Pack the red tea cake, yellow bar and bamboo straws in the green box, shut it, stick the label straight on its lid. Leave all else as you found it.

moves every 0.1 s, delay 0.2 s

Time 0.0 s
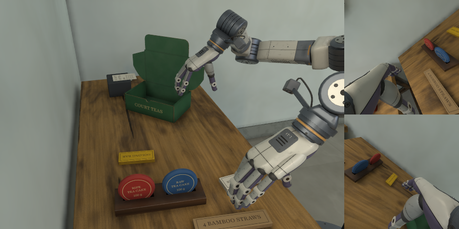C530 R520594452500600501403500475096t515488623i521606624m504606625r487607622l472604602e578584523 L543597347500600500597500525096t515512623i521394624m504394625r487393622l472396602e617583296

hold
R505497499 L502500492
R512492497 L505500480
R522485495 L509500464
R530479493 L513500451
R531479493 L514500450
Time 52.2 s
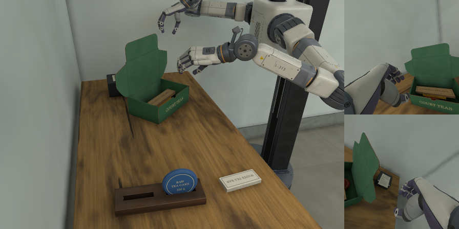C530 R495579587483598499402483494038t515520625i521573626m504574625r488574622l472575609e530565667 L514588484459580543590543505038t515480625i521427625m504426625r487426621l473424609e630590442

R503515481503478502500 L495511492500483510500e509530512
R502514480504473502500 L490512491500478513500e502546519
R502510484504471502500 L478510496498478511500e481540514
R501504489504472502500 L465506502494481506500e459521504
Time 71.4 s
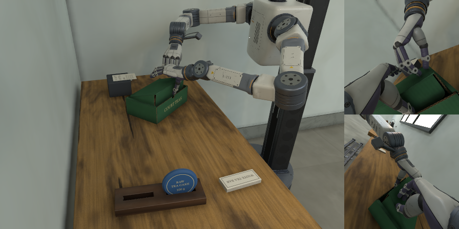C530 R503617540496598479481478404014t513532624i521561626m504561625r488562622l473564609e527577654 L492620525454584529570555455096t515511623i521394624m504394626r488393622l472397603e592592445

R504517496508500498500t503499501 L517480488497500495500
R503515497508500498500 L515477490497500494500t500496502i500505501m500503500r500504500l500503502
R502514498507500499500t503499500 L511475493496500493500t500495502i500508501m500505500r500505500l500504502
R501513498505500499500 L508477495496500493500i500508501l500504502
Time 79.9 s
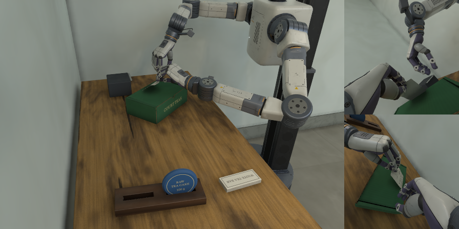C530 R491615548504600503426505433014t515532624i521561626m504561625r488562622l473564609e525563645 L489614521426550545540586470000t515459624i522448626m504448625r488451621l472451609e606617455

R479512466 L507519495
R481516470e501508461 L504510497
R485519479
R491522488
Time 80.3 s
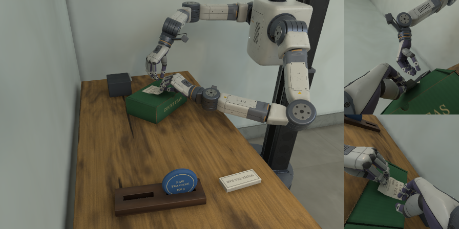C530 R484619537504600503426506433014t515532624i521561626m504561625r488562622l473564609e524566631 L493623518426550545540586470000t515459624i522448626m504448625r488451621l472451609e613624460

R496518496 Lt500494498i499505498m500502499
R499510499 Lt500499500i500501500m500501500
Lt500502500i500498500m500498500r500498500l500498500
R500504501501500500500 L500501500t500504500i500496500m500496500r500495500l500496500
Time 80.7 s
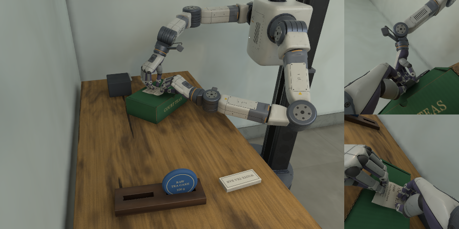C530 R479626530504600503426505433014t515532624i521561625m504561625r488562622l473564609e525570623 L493624518426550545540586470000t515459624i522448626m504448625r488451621l472451609e613624460

Lt500508500i500490500m500490500r500491500l500489500
Lt500510500i500491500m500492500r500491500l500487500
Lt500509500i500494500r500491501l500491500
Ri500502500 Lt500507500l500495500
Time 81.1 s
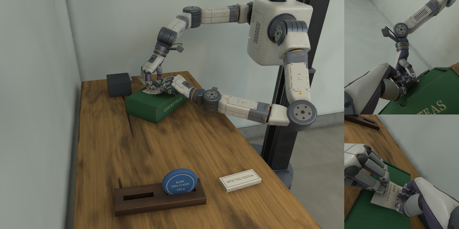C530 R479626530503600503426505433013t515532624i521560625m504561625r488562622l473564609e525570623 L493624518426550545540586470004t515463624i522444626m504443626r488447621l472447609e613624460

Rm501501500 Li499500500
Rm501501501 Lt501502500
Ri500502501
Rm500502501
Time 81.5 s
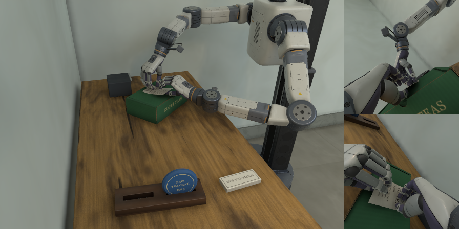C530 R479626530503600503426505433013t515533624i521560625m504561625r488562622l473564609e525570623 L493624518426550545540586470018t515471624i521438626m504438625r488438622l472437609e613624460

Ri500503501m500502501 Lt500501501
Ri500503501 L500500500500500499500t500500501
Rm500502501 L498499502497500494500
L496499504493500488500
L495498504491501486500t501499500
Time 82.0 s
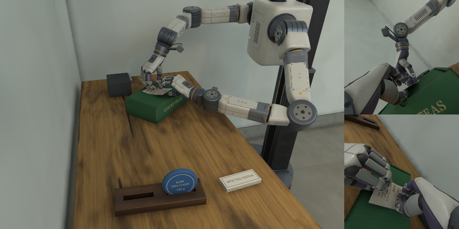C530 R479626530503600503426505433013t515533624i521561625m504561625r488562622l473564609e525570623 L493624518426551545541586470018t515471625i521438626m504438626r488438622l472437609e613624460

Rm499502501 L496500503492500488500t502499500
L496500502492500489500
L497500502493500490500t503499500
Ri501503501 L497501501494500490500
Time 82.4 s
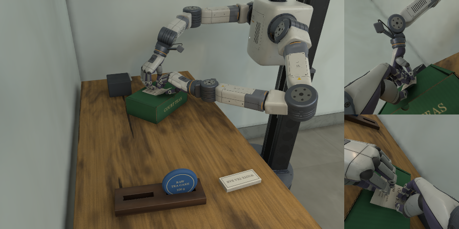C530 R479626530503600503426505433014t515533624i521561625m504561625r488562622l473564609e525570623 L492624519436567538554574461017t513471624i521438626m504438626r488438622l472437609e604604447

L497502502495500491500t502498500
L497501501494500491500
L497501501494500491500t500498500
L498500500493500490500t499499500
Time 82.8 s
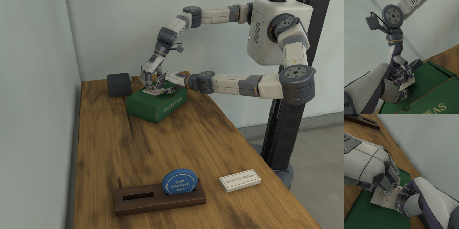C530 R479626531503600503426505433014t515533624i521561625m504561625r488562622l473564609e525570623 L491625520446577532563563455016t516469624i521438626m504438626r488438622l472437609e595586443

L498501501493500489500e479463504
Ri500504501 L499500499493500490500
L504501496495500492500
L509500493
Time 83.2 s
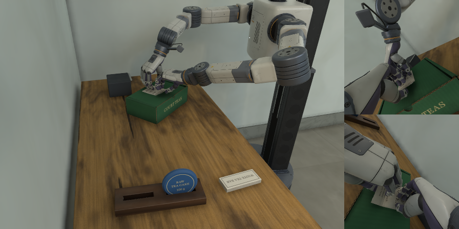C530 R479626531503600503426505433014t515533624i521561625m504561625r488562622l473564609e525570623 L491625520455585526570552451015t516468624i521438626m504438626r488438622l472437609e588571443

L514499490499500498500
R502501500m501502501 L516496488499500498500t499510500i500490500m500490500r500490500l500489500e517491495
R504495498 L514490486497501495500t499522500i500478500m500478500r500479500l500480501e514477497
R508491495i500503501m501502501 L512485485496501493500t500533500i500468500m500472500r500472500l499473499e511466500
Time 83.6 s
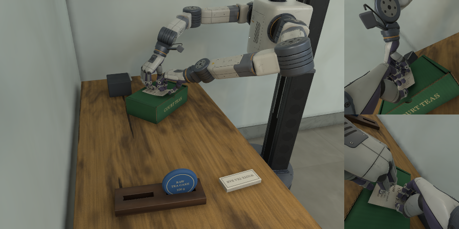C530 R479626531503600503426505433014t515533624i521561625m504561625r488562622l473564609e525570623 L495625517461590521574544449015t516468624i521438626m504438626r488438622l472436609e588563443

R511492492i500499500m500499500 L511482484495500493500i500474500r500478500l499477496e510463502
R515497491i500497499 L512482483494499492500t500516499i500485499m500484499r500484499l501486496e514477500
R516500491e501504495 L513481483494499492500l501494497e517490498
R512507492m500499499e501513496 L516479480494500490500t500502500m500495500l501496498e522503495
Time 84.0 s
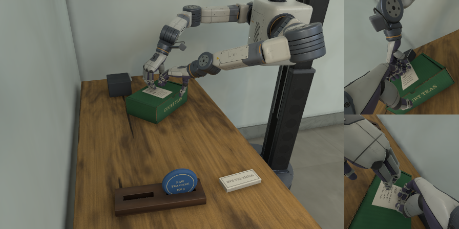C530 R483624528504600504426505433016t515533624i521564626m505563626r488562622l473564609e525568622 L501619510469594516577535446077t515500625i521405626m504410626r488409622l471407608e593553442

R508513494e501515497 L518475477493501488500e524511493
R504511497e501510498 L518475478493501488500e520513494
L515478481494500490500e514509496
R504497498 L509487488496500494500e507505498
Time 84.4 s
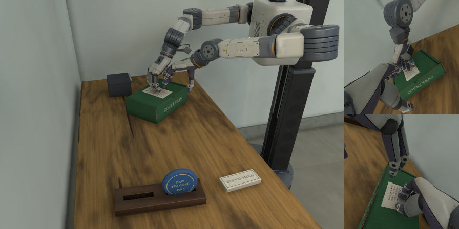C530 R487627525504600504426505433014t515533624i521561625m504561625r488562622l473564609e525572621 L508610502482598508581519444085t515503624i521403625m504403625r488403621l473405607e602553440

R507491496
R514491491 L500500499
R520497487
R519506488
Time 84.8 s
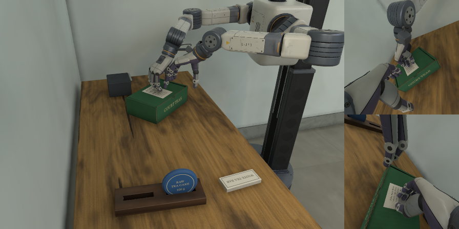C530 R489625524504600504426505433014t515533624i521562625m504561625r488562622l473564609e526572620 L511606497490599503582510443085t515503625i521403625m504403625r488403621l473405607e606555439

R512512492
R504511498
hold
R500503501
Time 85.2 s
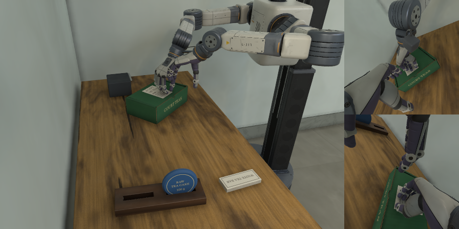C530 R495627520504600504426505433014t515533624i521561625m504561625r488562622l473564609e526572618 L511606497489599503582510443085t515503625i521403625m504403625r488403621l473405607e605555439

Rm499501501
hold
R500496501t500488501i500513501m499513501r500510500l500510500
R501482501t500476500i499529500m500526500r500524500l498521501
R502464503t500466500i499539498m500534499r500533500l499532496e498478503
R504449506i500525499m501522500l499523496e498471506
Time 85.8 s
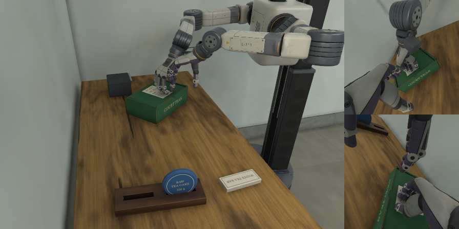C530 R495627520504600503426505433018t515531624i521563625m504563625r488563622l473565610e526573618 L511606497489599503582510443085t515503625i521403625m504403625r488403621l473405607e605555439

R506446509i500510500m500513500r500514499l501512496e499468511
R506453510l501504498e500473510
R505467508m500502500e500482506
R502482504i500499500l501500500
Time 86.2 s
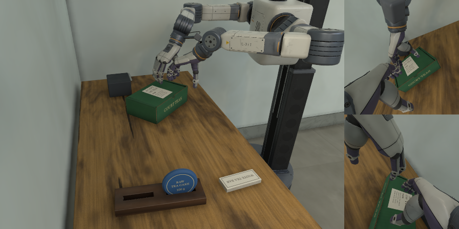C530 R497610522504600503426505433084t515498625i521599625m504595626r488595622l472596606e525563620 L511606497489599503582511443085t515503625i521403625m504403625r488403621l473405607e605555439

Rl500499501
R500501500
Rl499501500
hold
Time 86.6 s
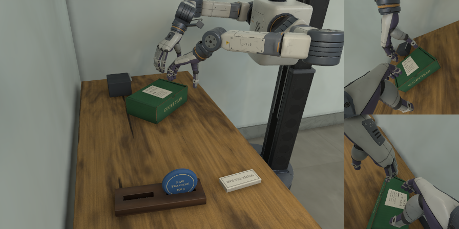C530 R498601525504600504426505433085t515497624i521597626m504597626r487597622l473597606e526558622 L511606497489599503582510443085t515503625i521403625m504403625r488403621l473405607e605555439

hold
hold
hold
hold
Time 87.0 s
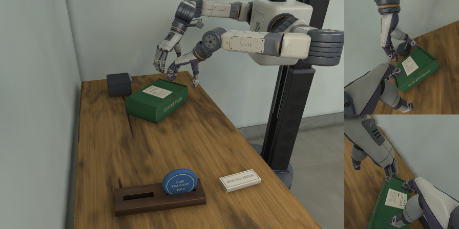C530 R498601525504600504426505433085t515497624i521597625m504597626r487597622l472598606e526558622 L511606497490599503582510443085t515503625i521403625m504403625r488403621l473405607e605555439

hold
hold
hold
hold
